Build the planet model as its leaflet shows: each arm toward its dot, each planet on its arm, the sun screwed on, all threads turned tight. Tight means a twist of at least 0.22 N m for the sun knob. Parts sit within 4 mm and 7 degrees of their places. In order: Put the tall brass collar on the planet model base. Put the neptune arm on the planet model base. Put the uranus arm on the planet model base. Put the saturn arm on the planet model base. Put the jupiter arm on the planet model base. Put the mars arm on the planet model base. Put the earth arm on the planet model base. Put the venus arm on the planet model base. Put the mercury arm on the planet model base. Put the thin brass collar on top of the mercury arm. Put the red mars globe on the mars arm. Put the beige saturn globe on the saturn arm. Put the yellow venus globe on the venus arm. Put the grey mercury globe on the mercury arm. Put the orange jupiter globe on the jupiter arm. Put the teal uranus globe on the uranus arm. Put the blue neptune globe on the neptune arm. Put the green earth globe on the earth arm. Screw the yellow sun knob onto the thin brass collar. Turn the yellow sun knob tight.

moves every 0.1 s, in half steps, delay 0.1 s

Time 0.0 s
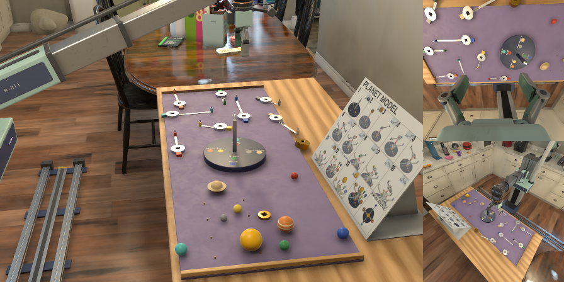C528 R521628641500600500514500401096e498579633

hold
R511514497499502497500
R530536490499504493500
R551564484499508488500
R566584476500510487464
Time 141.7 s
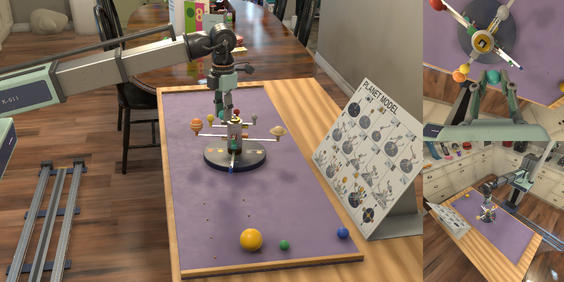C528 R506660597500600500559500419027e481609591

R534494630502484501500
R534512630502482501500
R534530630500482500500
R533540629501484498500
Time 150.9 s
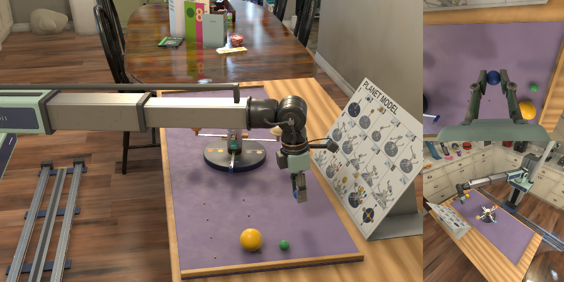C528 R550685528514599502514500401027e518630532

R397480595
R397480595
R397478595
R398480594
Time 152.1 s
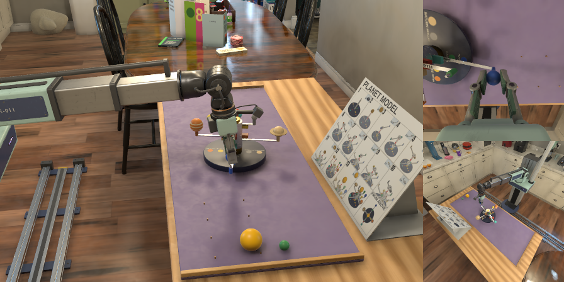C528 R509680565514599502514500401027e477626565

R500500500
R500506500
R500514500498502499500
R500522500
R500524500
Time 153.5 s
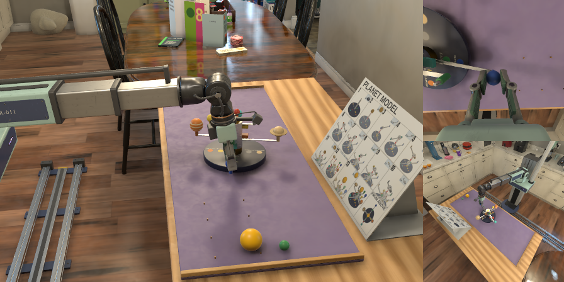C528 R509685565514599500514498401028e476631566

hold
hold
hold
R500470500
R502442496
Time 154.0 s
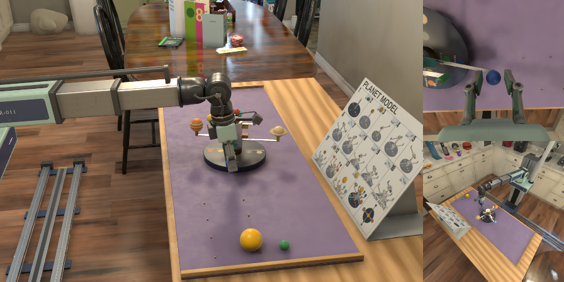C528 R509685565514599500514498401044e476631566

R510422476
R520428452501500503500
R534458421500500504500
R543492399501500507495
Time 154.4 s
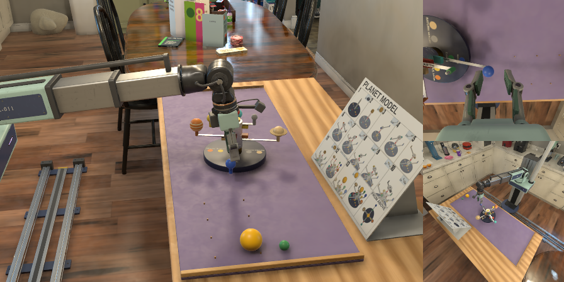C528 R511674561514599501514499401044e478622563

R547518387499500506500
R550530382499500506500
R548534381499500506500
R550536382499500506500
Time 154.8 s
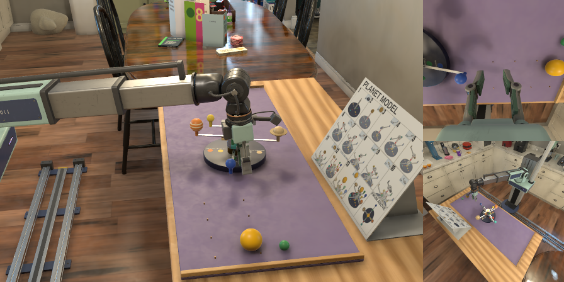C528 R519676542510599501514499401039e487622547

R549536383499500506500
R549536383499500506500
R547536382498500508500
R550538382498500508500
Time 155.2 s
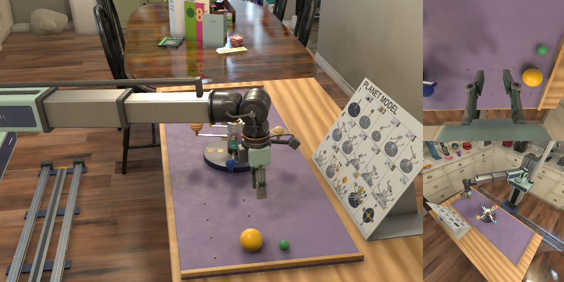C528 R527682522506600501514500401039e498626530

R550536382499500506500
R549534383499500506500
R543532394
R535528410500500504500
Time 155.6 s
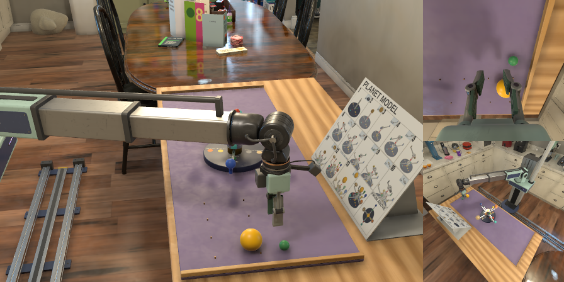C528 R535688502502600500514500401039e509632512

R523518442
R511508470499500502500
R504502493
hold
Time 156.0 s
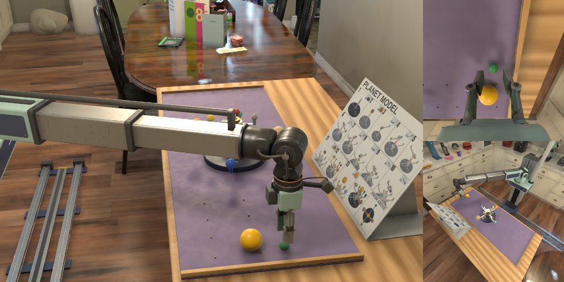C528 R539691493500600500514500401039e515635501

hold
hold
R502526501
R502548501500500500492
R502558501
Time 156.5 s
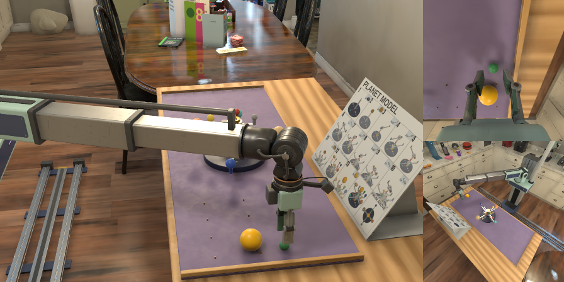C528 R539691493500600500514500401039e515636501

R502546501
R500526500
hold
hold
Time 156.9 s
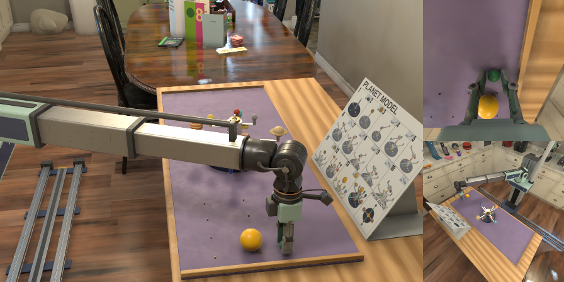C528 R539700493500600500514500401031e516643501

R500500500500500500494
R500500500
R500500500500500500475
hold
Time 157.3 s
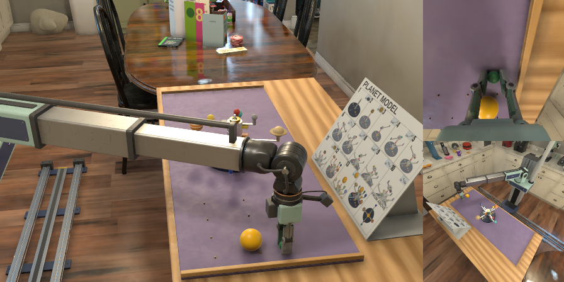C528 R539700493500600500514500401025e516643501

hold
hold
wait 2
R500470504
R494444515
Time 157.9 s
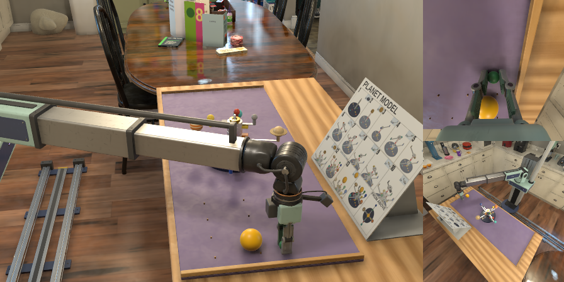C528 R539700493500600500514500401023e516643501

R485428546
R475432579
R468444605
R465452617
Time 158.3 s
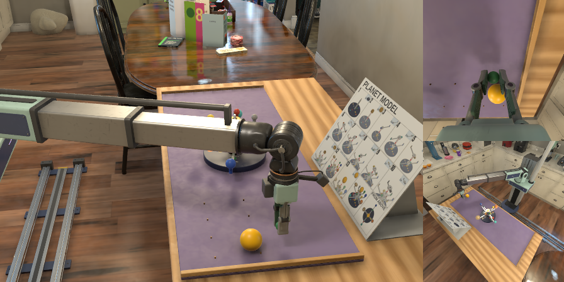C528 R537689501500600500514500401023e514635507

R462458622
R461462624
R461462624
R461460624
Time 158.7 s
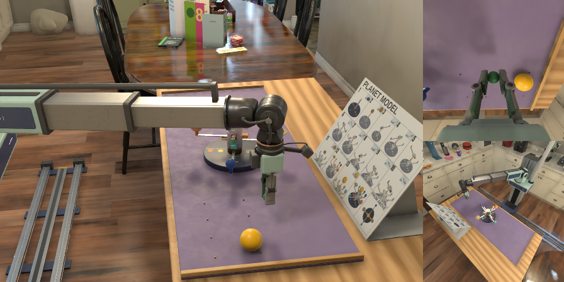C528 R531682522500600500514500401023e507628525

R462460622
R462460622
R462460622
R461460624
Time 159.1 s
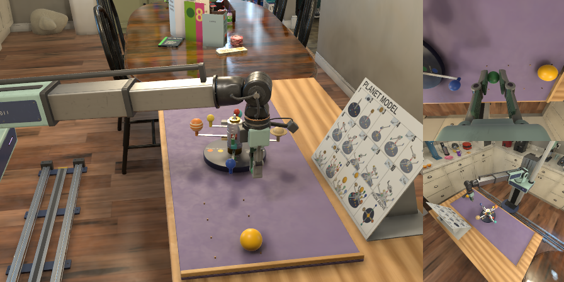C528 R524675542500600500514500401023e500622543

R461462624
R464462623
R461464624
R462470622
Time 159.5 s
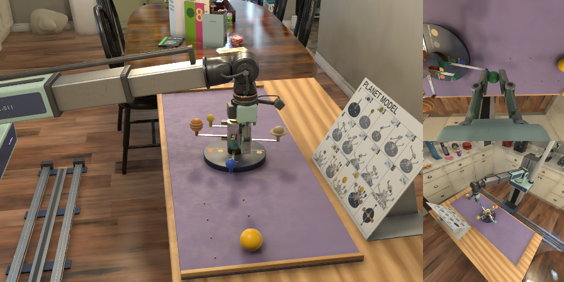C528 R518669563500600500514500401023e494616562

R465486612
R471498595
R481506562
R490504533
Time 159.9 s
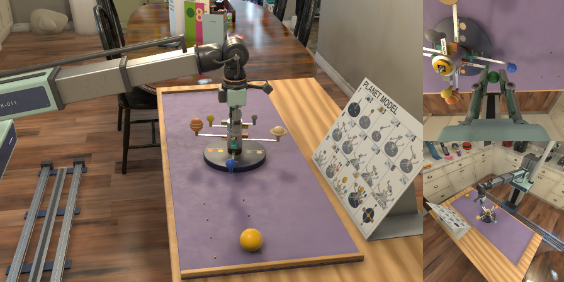C528 R513666581500600500514500401023e488613579

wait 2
R500500500
hold
R501506498
R501516498
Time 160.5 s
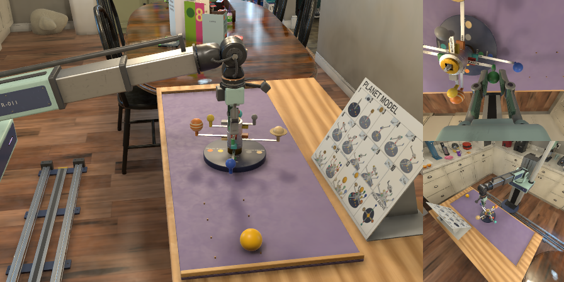C528 R512667584500600500514500401023e487614582

R501522498
R500524500
R500520500
R500518500
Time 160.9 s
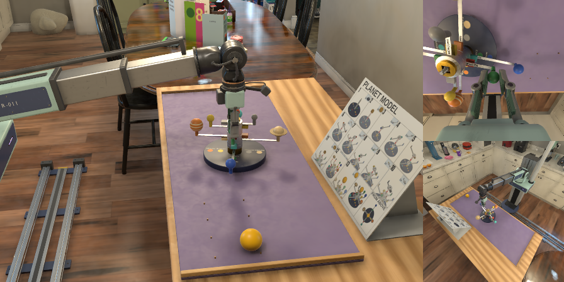C528 R512669584500600500514500401023e487616582

R500512500
hold
R500502500
hold
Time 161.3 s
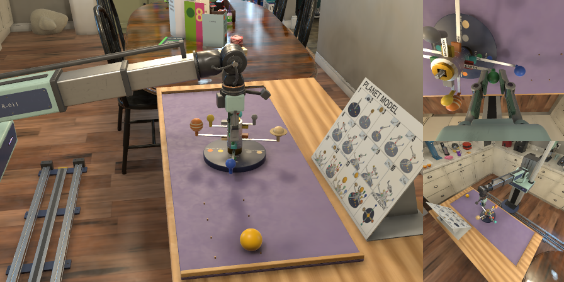C528 R512672584500600500514500401023e487619582

hold
R500500500500500500516
hold
hold
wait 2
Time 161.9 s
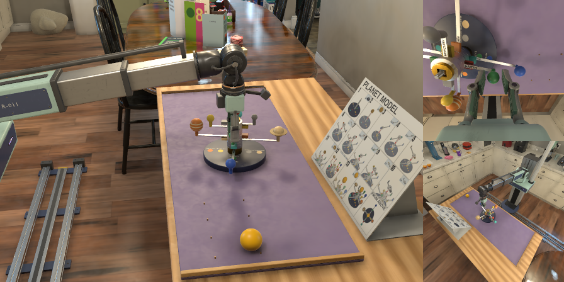C528 R512672584500600500514500401039e487619582

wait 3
R500468500
R500438496500498500500
R503424468500488500500
R506440436500474500500
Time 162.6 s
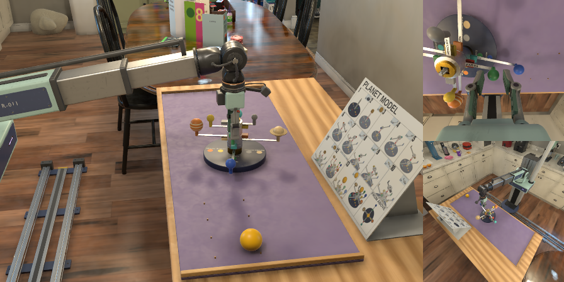C528 R512668584500600500514500401039e487615582

R509472403500462500500
R509502386500456500500
R511522378500452500500
R512532376500452500529
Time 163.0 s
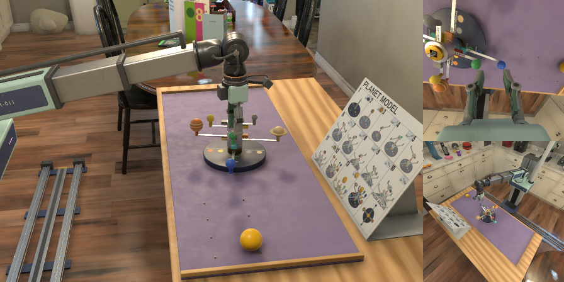C528 R513661570500600500532500405039e488609570

R512534376500450500500
R510536375498450499500
R510534375498450499500
R510534375498452499500
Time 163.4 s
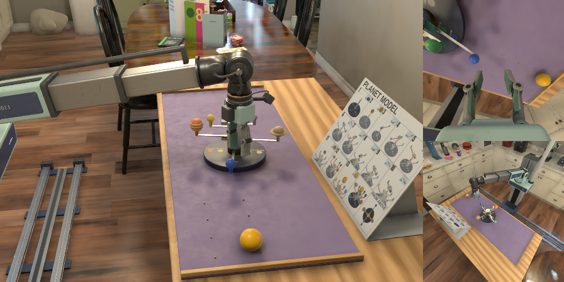C528 R515666549500600501558501418054e490614552

R512534376500452500500
R510534375500452500500
R510534375500450500500
R510534375498450499500
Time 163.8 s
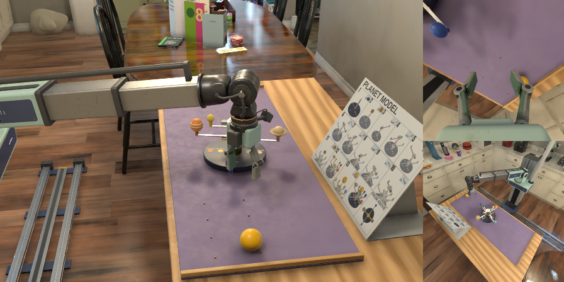C528 R517672528500600501578500438068e492619533

R512536376498450499500
R511534378498452499500
R510530388498456499500
R509526403498462499500
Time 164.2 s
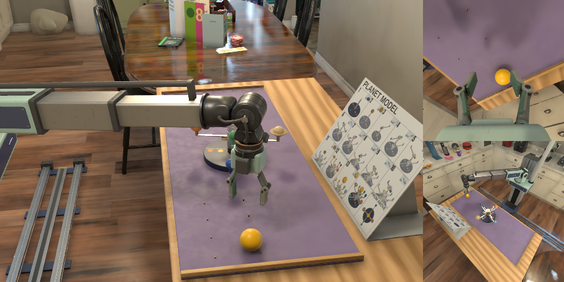C528 R518678507500600501593500463068e495624515

R505518437499476502500
R503510468499488502500
hold
hold
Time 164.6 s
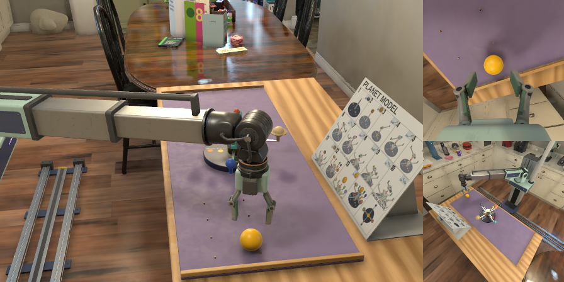C528 R520682495500600500598500479068e496627503

hold
R500506500
R497514501
R498538499
R500560500
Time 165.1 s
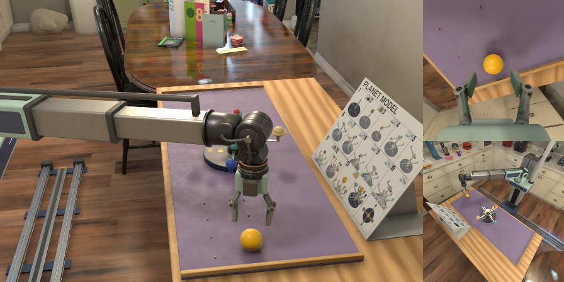C528 R519682494500600500598500479068e496628503

R500568500
R500566500500500500492
R499552502
R500540500
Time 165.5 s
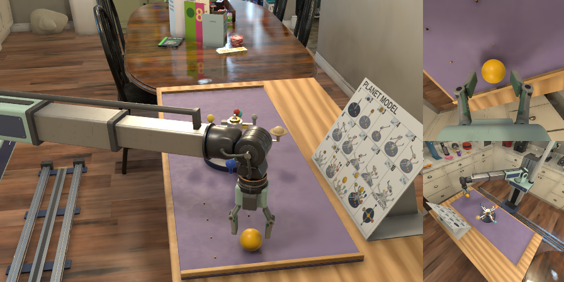C528 R519693494500600500598500479068e496636503

R500524500
R500510500
hold
R500500500500500500494
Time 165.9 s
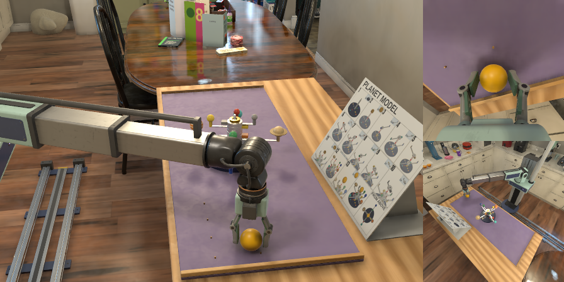C528 R519698494500600500598500479060e496641503

hold
R500500500500500500460
R500500500500500500460
R500500500500500500490
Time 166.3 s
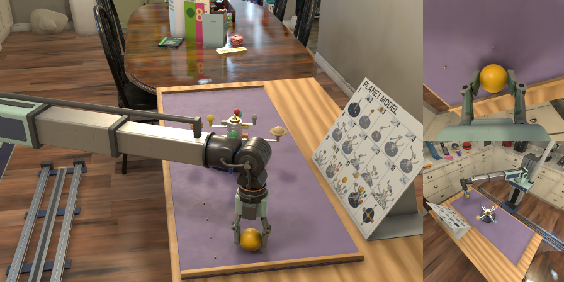C528 R519698494500600500598500479052e496641503

R500500500500500500490
R500500500500500500490
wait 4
R500468504500498500500
R500436513500494500500
R499416546500482500500
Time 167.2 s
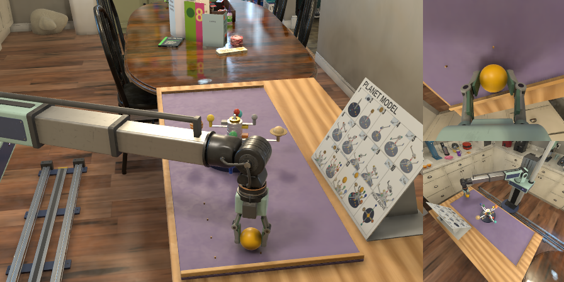C528 R519696495500600500598500480051e496640503

R495420583500470500500
R493432614500460500500
R491442630500454500500
R491448635500452500500
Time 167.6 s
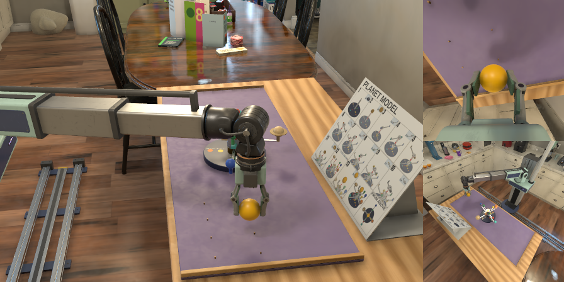C528 R519682508500600500600500497051e495629513

R493450636500452500500
R493450636500452500500
R493448636502452501500
R493450636502450501500
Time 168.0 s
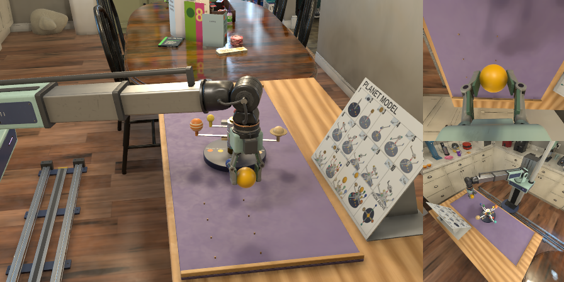C528 R518674531500600499597500525051e493621534

R493450636502450501500
R493450636500450500500
R491450635500452500500
R493452636500452500500
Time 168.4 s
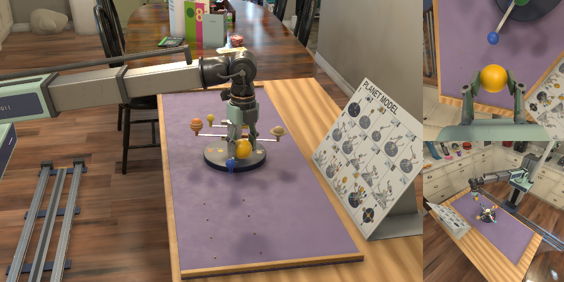C528 R517665554500600499586500552051e492614554

R492452638502452501500
R492462638502452501500
R492470638502450501500
R491480639500450500500
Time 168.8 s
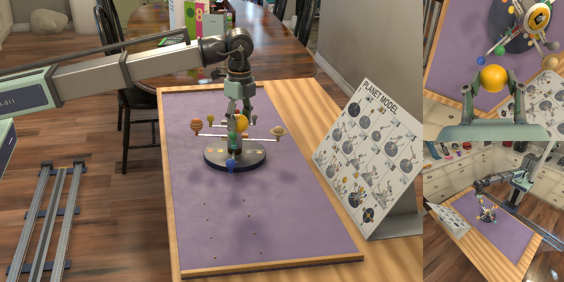C528 R515658577500600499568501573051e491607574

R492488638500450500500
R493500627500456500500
R494508607502462501500
R497510571502474501500
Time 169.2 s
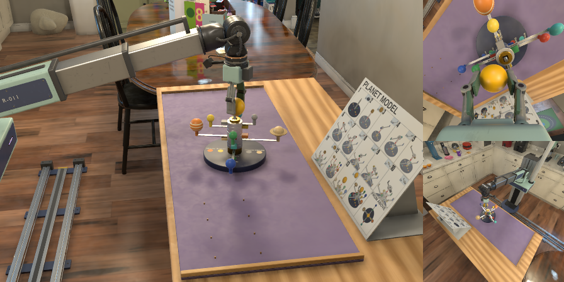C528 R514656600500600499545501589051e490604595

hold
hold
R499498502
hold
hold
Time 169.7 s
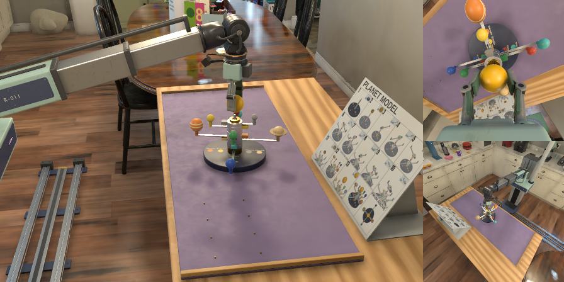C528 R514657606500600500537501593051e490606602

R500500500
R500502500
R501510498
R501518498
R501522498
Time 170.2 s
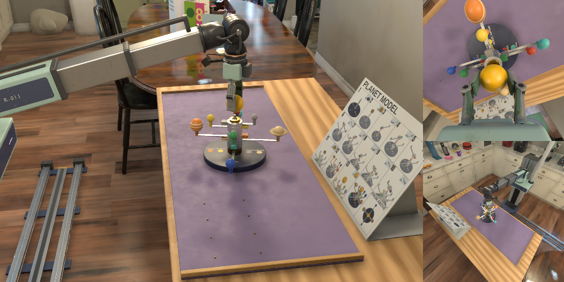C528 R514658606500600500537501593051e490606602

R500522500
R500520500
R500518500
R500514500
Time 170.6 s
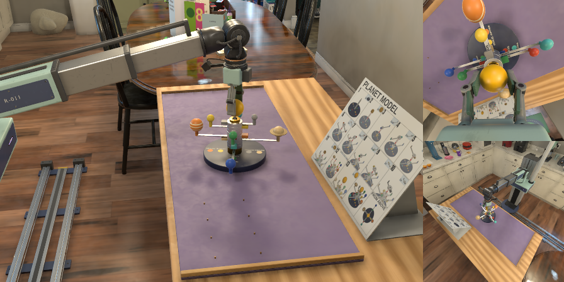C528 R514661606500600500537501593051e490609602

hold
hold
R500502500500544500500
R500502500500588500500
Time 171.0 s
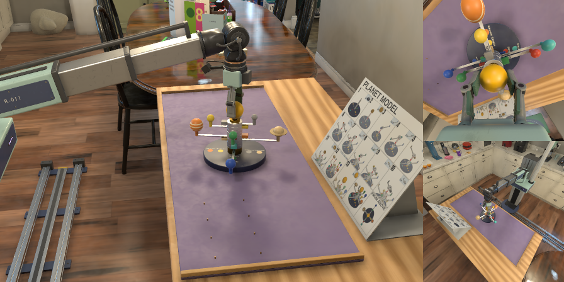C528 R514663606500600500537501593051e490610602

R500504500500622500500
R500504500500632500500
R500504500500636500500
R500502500500636500500
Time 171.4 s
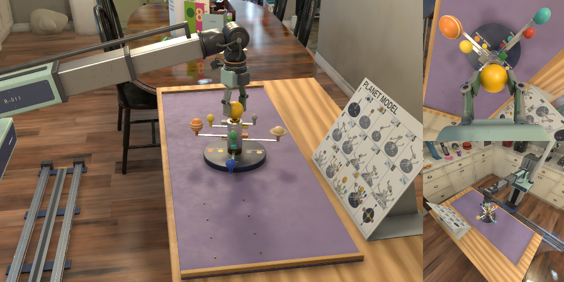C528 R514663606499600500582500558051e490610602

R500502500500636500500
R500504500498636499500
R500504500498636499500
R500504500498636499500
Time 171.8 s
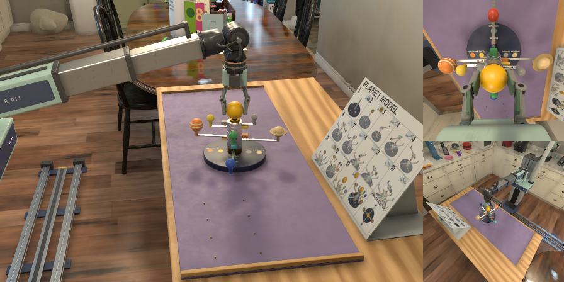C528 R514663606500600500599500483051e490610602

R501504498500636500500
R501504498500636500500
R501502498498636499500
R500502500498636499500
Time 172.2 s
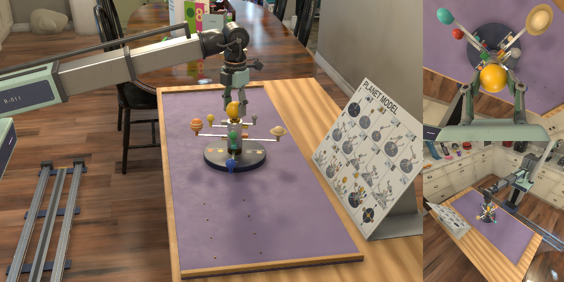C528 R514663606500600500558500418051e490610602

R500502500498636499500
R500502500497634501500
R501502498497634501500
R501504498497636501500
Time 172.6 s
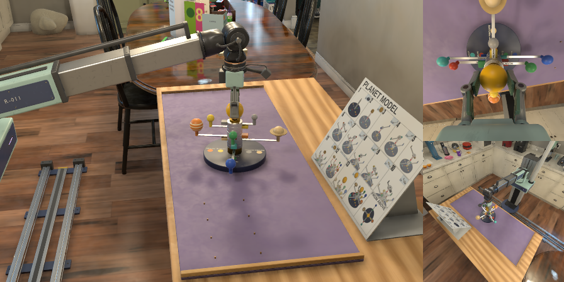C528 R514663606500600500483500401051e490610602

R501504498497636501500
R500504500497636501500
R500504500499636502500
R500504500499636502500
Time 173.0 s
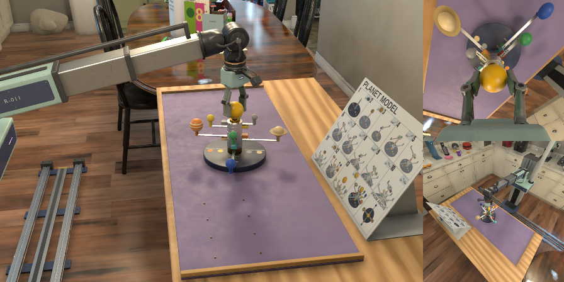C528 R514663606500600500418500442051e490610602

R500502500499636502500
R500502500499634502500
R500502500499634502500
R500502500499636502500
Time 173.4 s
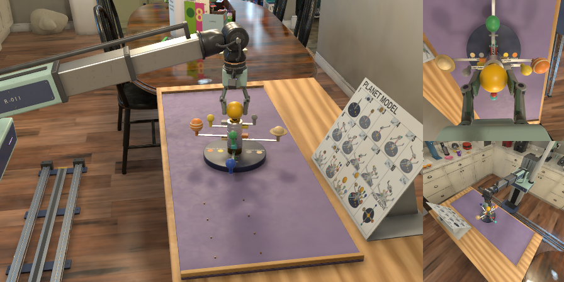C528 R514663606500600500401500517051e490610602

R500502500499636502500
R500502500499628502500
R500502500500592500500
R500502500500550500500
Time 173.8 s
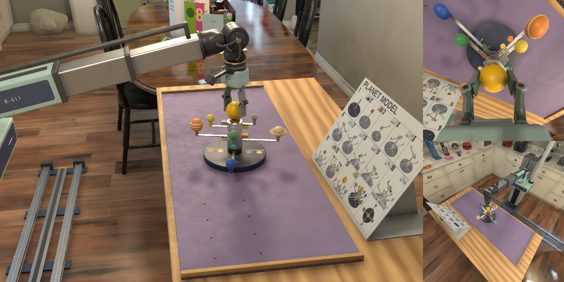C528 R514663606500600500441500581051e490610602

hold
hold
hold
hold
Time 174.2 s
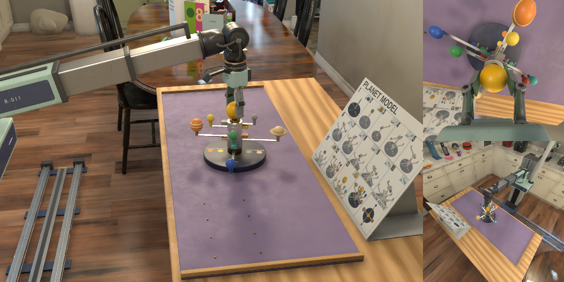C528 R514663606500600500461500592051e490611602

R500504500500500500511
hold
hold
hold
R500498500
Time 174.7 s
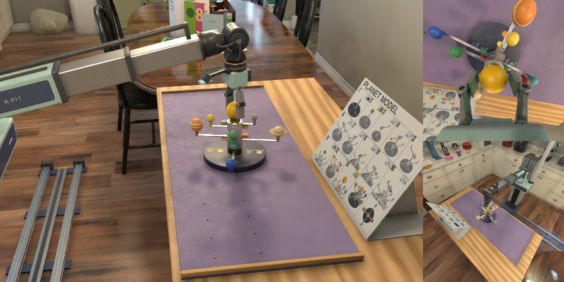C528 R514663606500600500461500592063e490611602

hold
R500498500500474500500
R500500500502430501500
R500500500502390501500
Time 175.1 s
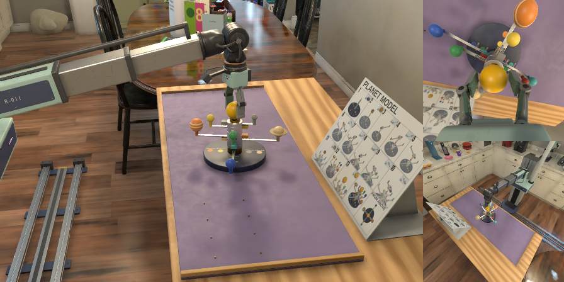C528 R514663606500600500454500589063e490611602

R500500500502366501500
R500500500500358500500
R500500500500356500500
R500500500500356500500
